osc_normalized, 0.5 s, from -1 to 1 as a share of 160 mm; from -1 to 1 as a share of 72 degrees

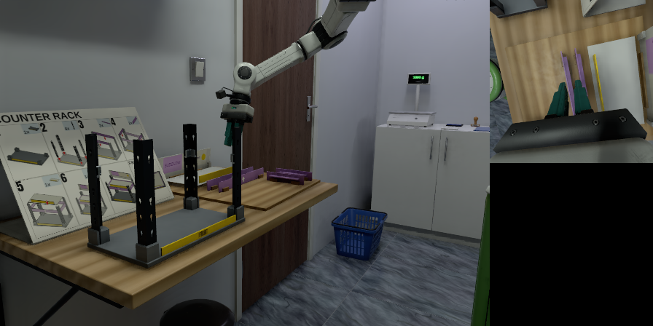R 718 60 151, -7 34 -94, 98 21 0, 16. Base. Camera -191 927 318, 69 -70 -18, -71 -70 0

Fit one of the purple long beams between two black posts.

[-0.059, -0.266, -0.215, 0.139, 0.031, 0.012, 0.65, 0.000, 0.000, 0.000]
